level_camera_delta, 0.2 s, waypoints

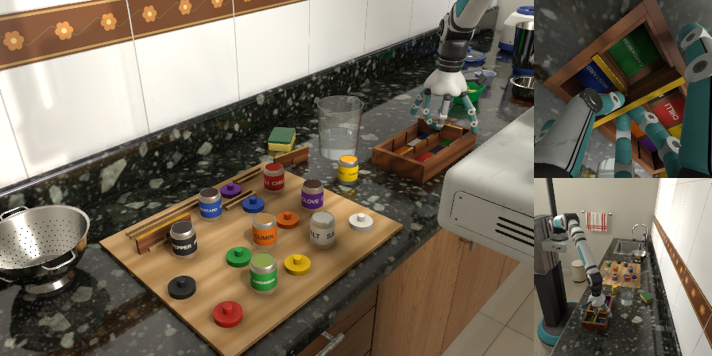R 446 541 1202, -4 100 0, -70 -3 -71, 8, tips 0 -11 147, 89 -29 145, 7 11 146, -7 11 147, -89 -29 145. Base. Camera 1463, -2 50 86, 100 3 0

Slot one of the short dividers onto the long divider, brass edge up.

R500500500500500500503t500496499i502499499m502502499r498502499l497500499 B500500500
